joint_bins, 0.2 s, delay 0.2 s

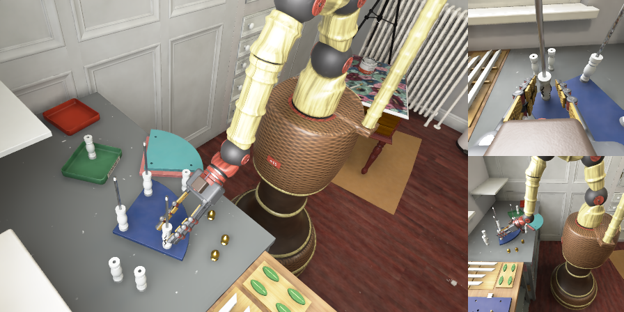R joints 0 19 54 95 -1 -46 0, 692 -2 860, 85 0 -53, 0 -100 0, 44. Torso joints 241. Base. Camera 994 368 1628, -59 -41 -70, -67 73 14

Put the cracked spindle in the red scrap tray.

128 128 128 128 127 128 129 86 128 128 128 128
